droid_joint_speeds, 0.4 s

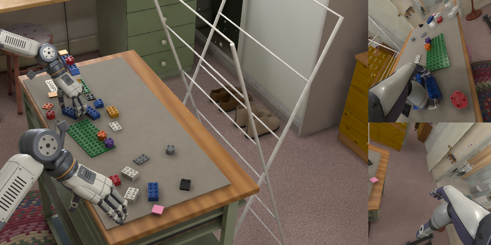R joints 94 31 -69 94 -117 94 -122, 615 -107 295, 0 0 -100, 100 0 0, 96, tips 15 -12 123, 21 106 124, 4 106 125, -13 107 122, -28 104 102. L joints 63 107 -92 91 139 -42 -71, 346 608 32, 0 0 -100, -90 44 0, 61, tips 15 -8 124, 24 -83 125, 6 -84 125, -10 -41 61, -21 -40 56. Torso joints 695. Base. Camera 855 -947 1214, -5 79 -61, 100 9 4

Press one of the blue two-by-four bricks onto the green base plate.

[0.00, 0.00, 0.00, -0.01, 0.00, 0.00, 0.00, 0.00, 0.000, 0.000, 0.000, 0.000, 0.000, 0.000, 0.000, 0.000, 0.000, 0.000, 0.000, 0.000, 0.000, 0.000, 0.000, -0.07, -0.02, 0.30, 0.16, -0.24, -0.10, 0.28, 0.52, 0.000, 0.000, 0.000, 0.000, 0.000, 0.000, 0.000, 0.000, 0.000, 0.000, 0.000, 0.000, 0.000, 0.000, 0.000, 0.000, 0.000, 0.000, 0.000]
